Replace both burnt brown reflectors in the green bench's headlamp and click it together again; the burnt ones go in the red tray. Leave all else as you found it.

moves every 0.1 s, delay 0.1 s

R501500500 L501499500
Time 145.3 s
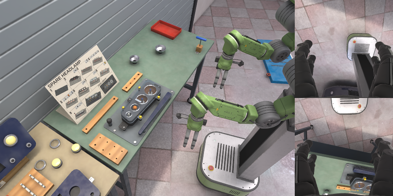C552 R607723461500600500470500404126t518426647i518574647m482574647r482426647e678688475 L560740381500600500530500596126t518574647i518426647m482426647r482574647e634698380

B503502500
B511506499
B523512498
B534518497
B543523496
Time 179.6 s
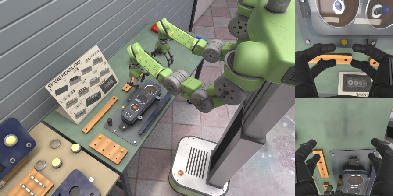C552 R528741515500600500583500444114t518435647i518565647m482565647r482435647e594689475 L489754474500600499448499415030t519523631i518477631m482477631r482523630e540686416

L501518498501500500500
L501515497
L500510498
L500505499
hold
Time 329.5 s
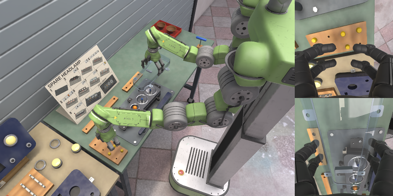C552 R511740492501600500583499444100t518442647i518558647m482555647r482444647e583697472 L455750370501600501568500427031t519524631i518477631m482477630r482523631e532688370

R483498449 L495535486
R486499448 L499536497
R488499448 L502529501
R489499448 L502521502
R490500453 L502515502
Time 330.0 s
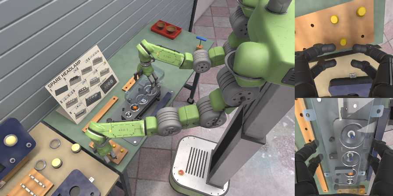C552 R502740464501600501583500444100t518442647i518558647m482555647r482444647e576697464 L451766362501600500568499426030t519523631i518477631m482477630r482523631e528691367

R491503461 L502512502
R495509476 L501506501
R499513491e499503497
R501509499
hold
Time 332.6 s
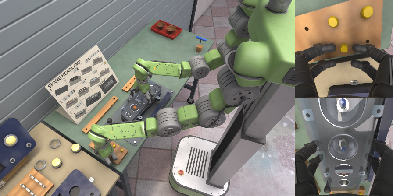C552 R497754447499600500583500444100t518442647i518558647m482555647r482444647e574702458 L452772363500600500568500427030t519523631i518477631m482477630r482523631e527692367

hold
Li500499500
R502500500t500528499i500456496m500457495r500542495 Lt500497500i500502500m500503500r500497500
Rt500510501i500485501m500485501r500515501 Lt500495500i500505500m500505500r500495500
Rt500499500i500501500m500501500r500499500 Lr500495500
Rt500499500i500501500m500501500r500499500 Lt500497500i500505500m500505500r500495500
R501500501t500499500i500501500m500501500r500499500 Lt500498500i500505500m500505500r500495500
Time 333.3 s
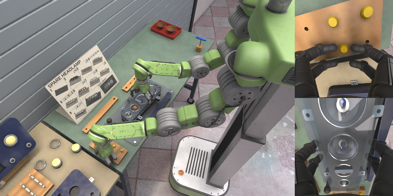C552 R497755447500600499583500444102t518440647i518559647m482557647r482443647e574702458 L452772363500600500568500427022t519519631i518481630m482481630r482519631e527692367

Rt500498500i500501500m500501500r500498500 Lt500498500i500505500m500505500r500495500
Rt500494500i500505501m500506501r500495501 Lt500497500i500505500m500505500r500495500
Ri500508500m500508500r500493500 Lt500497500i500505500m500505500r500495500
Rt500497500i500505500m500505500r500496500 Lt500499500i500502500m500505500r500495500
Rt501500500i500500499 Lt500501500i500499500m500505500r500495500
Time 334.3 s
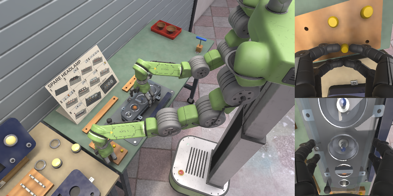C552 R497755447499600499583500444115t519434647i518565647m482565647r482436647e574702458 L452772363500600500568500427014t519516630i518486630m482493631r482507631e527692367

Lm500508495
L501498500t500492496i500511494m500509495r500491495
L501492500t500493497i500511495
L501486501
L501479501500502500500
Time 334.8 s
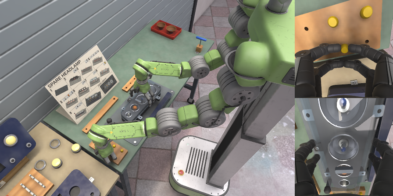C552 R497755447499600499583500444114t519435647i518565647m482565647r482435646e574702458 L452770362500600500568500426011t519514630i518487630m482494629r482506629e528692367

R502498500 L502474501500504500500
R502491500 L502465501500509500500
R501482501 L502458504500513500500
R502471504 L503461511500516500500
R505467509 L505471520500518499500
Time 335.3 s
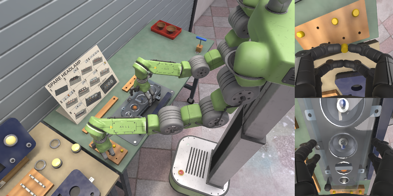C552 R497751447499600499583500444114t519435647i518565647m482565647r482435646e574701458 L452755363499600500558500419010t519514630i518487631m482494629r482506629e530689368

R511477523 L506483529500518499500
R518490537 L507491534500518500500
R522497546 L508496537500518500500
R524499550 L508498538500518500500
R524500551 L509499538500518499500
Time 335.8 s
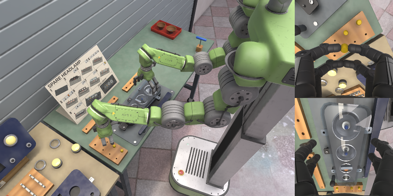C552 R504741461499600499583501444114t519435647i518565647m482565647r482435646e579699463 L454746378499600500528500404010t519514630i518487631m482494629r482506629e532687374

R524500550 L508499537500518499500
R524500550 L507499537501517500500
R524500550 L508500537501517500500
R524500550 L508500537501518500500
R524500549 L508499538500518500500
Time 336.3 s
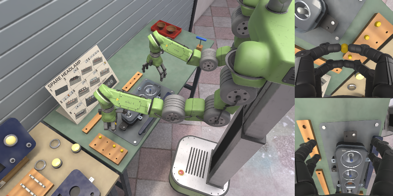C552 R518741491499600499583500444114t519435647i518565647m482565647r482435646e591699471 L459747400500600500492500400010t519514630i518487631m482494629r482506629e534688383

R523499548 L509499541500518500500
R521500544 L509499543501518500500
R516499534 L509499546501517500500
R511499522 L510501547500516500500
R506500511 L509504542500513501500
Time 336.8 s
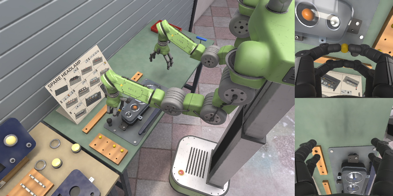C552 R528741513499600499583500444114t519435647i518565647m482565647r482435646e593698476 L463747424500600500460500408010t519514630i518487631m482494629r482506629e534686393

L507510533501509500500
R501499499 L504515519501505500500
L502516506
L502510500
L501503498
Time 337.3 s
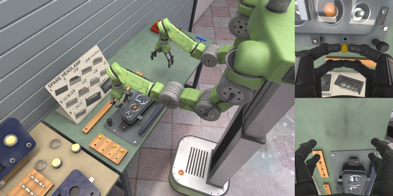C552 R529742515499600499583500444114t519435647i518565647m482565647r482435646e593698476 L466753436500600499449500414010t519514630i518487631m482494629r482506629e533687398

hold
hold
hold
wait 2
R500499498 L500499498
hold
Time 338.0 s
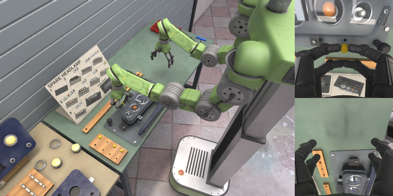C552 R529742515499600499583500444114t519435647i518565647m482565647r482435646e593698476 L466754436500600500449500414010t519514630i518487631m482494629r482506629e533688398

Li500512493
R501500499
hold
L502502499
L503506498
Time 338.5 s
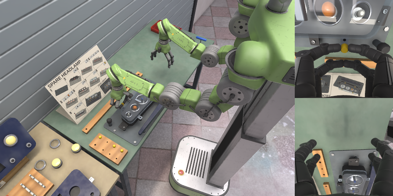C552 R529742515499600499583500444114t519435647i518565647m482565647r482435646e593698476 L465754436500600500449500414010t519514630i518488630m482494629r482506629e533688398

L503509498
L502509499
L501509499
L501509499
L501509499
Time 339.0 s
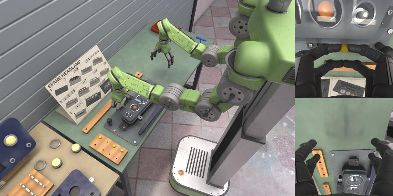C552 R529742515499600499583500444114t519435647i518565647m482565647r482435646e593698476 L466759435500600500449500414010t519514630i518488630m482494629r482506629e533689397

L501509499
L501506499
hold
hold
Lt500495498i500509496m500507497r500493497
Lt500498499i500503499m500502499r500498499
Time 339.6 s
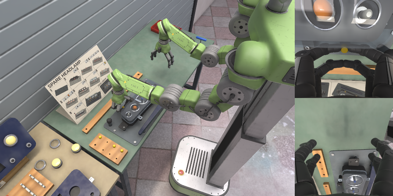C552 R529742515499600499583500444114t519435647i518565647m482565647r482435646e593698476 L466762435500600500449500414010t519514630i518488630m482494629r482506629e533690397

Lt500501500i500499500m500499500r500501500
Lt500501500
Lt500502500i500498500m500498500r500502500
Lt500502500i500498500m500498500r500502500
Lt500506500i500494500m500493500r500507500
Lt500506500i500493500m500489500r500511500
Lt500502500i500496500m500490501
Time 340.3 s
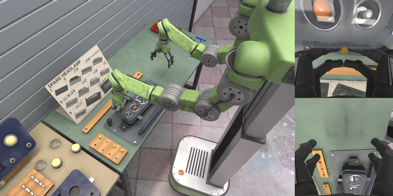C552 R529742515499600499583500444114t519435647i518565647m482565647r482435646e593698476 L466762435500600500449500414018t519518631i518484631m482490630r482509630e533690397

Lr500507501
hold
hold
Lm500499500
L501496500
L501492500
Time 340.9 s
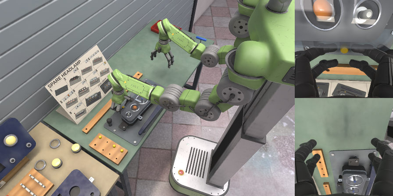C552 R529742515499600499583500444114t519435647i518565647m482565647r482435646e593698476 L466762435500600500449500414024t519520631i518480631m482481631r482520631e533690397

L500490499
L500491499
hold
L501498500
hold
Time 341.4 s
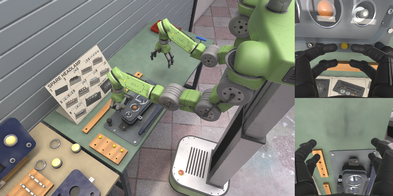C552 R529742515499600499583500444114t519435647i518565647m482565647r482435646e593698476 L466758435500600500449500414024t519520631i518480631m482480631r482520631e533689397

L501499499
Lt500497500i500503500m500503500r500497500
Lt500495500i500505500m500505500r500495500
Lt500495500i500505500m500505500r500495500
Lt500496500i500505500m500505500r500495500
Li500505500m500505500r500495500
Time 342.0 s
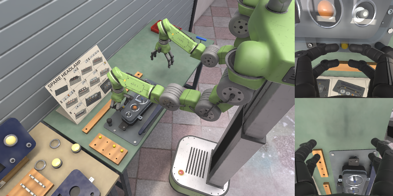C552 R529742515499600499583500444114t519435647i518565647m482565647r482435646e593698476 L466758435500600500449500414016t519516631i518484631m482484631r482516631e533689397

Lt500497500i500505500m500505500r500495500
Lt500497500i500505500m500505500r500495500
Lt500496500i500505500m500505500r500495500
Lt500496500i500505500m500505500r500495500
Lt500496500i500505500m500505500r500495500
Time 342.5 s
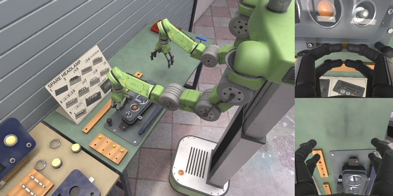C552 R529742515499600499583500444114t519435647i518565647m482565647r482435646e593698476 L466758435500600500449500414005t519511631i518491631m482491631r482509631e533689397

Lt500496500
L501502499t500495500
L502505499t500498498i500504497m500504497r500495497
L502508499t500498498i500505497m500506497r500494497
L502513499t500496497i500509496m500509495r500491495
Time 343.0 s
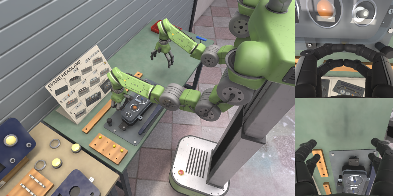C552 R529742515499600499583500444114t519435647i518565647m482565647r482435646e593698476 L466759435500600500449500414000t519506631i518494631m482493632r482506632e533689397

L503517498t500494496i500512494m500512492r500488492
L503521497r500488492
L503523497m500512493
L503523496t500494500i500511498
L503523496
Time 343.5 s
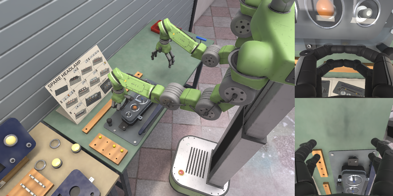C552 R530741515499600499583501444114t519435647i518565647m482565647r482435646e593698476 L466760436499600500449499414000t519506626i518495626m482494631r482505631e532689398

L503522496
L503517496
L502511497
L502506497
R499499499 L502502497
L502502497
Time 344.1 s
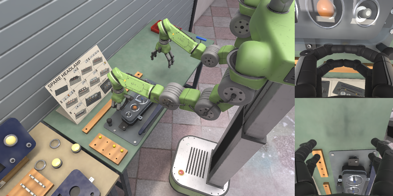C552 R529742515499600499583500444114t519435647i518565647m482565647r482435646e593698476 L466760436500600499450499414000t519506628i518495628m482494631r482505631e532689398

hold
Li500511495
hold
L501502497i500510495
L501496497t500500499i500504497m500505495r500495495
